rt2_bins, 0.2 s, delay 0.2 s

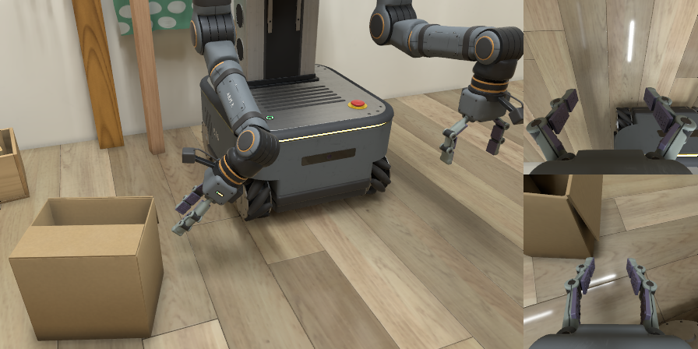R 269 -355 112, -26 -63 -73, -95 30 7, 56. L 422 217 226, 0 0 -100, 0 -100 0, 106. Camera 1046 -475 669, -81 31 -51, 35 94 1

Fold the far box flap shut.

0 124 118 129 128 128 129 121 128 128 128 128 128 128 0
